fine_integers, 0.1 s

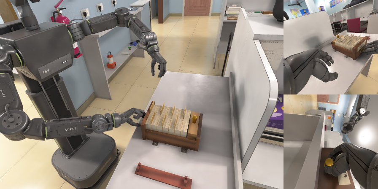R 634 14 29, 81 29 -51, -8 91 40, 19, tips 12 22 104, 19 53 104, 6 55 105, -8 34 50, -18 34 45. L 584 247 141, 2 -43 -90, -99 15 -9, 28, tips 12 -19 104, 20 -59 105, 5 -59 106, -8 -34 55, -17 -32 50. Base. Camera 962 -442 598, -46 66 -59, 85 52 -8
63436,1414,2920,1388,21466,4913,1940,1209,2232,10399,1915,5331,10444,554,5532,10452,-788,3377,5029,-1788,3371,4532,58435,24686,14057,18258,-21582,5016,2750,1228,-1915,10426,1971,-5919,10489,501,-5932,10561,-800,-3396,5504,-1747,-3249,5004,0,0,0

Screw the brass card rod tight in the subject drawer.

63569,1063,2767,4768,20708,10583,454,1404,3248,10188,1877,5004,10330,528,4947,10236,-791,3379,4952,-1764,3358,4534,58489,24734,14015,18257,-21579,5008,2756,1239,-1840,10425,1967,-5876,10490,498,-5937,10558,-805,-3386,5467,-1806,-3252,4933,17,-10,-1
